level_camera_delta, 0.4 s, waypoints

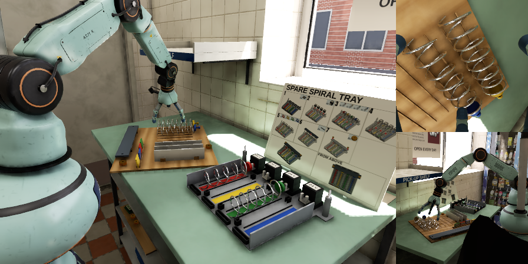R -147 349 1174, -5 92 38, 82 -19 55, 142, tips 0 -79 147, 69 40 146, -68 40 147. Base. Camera 451, 0 35 94, 100 0 0

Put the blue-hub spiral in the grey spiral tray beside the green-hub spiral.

R502525510501501499499t500500499i500500500m500500500 B500500500
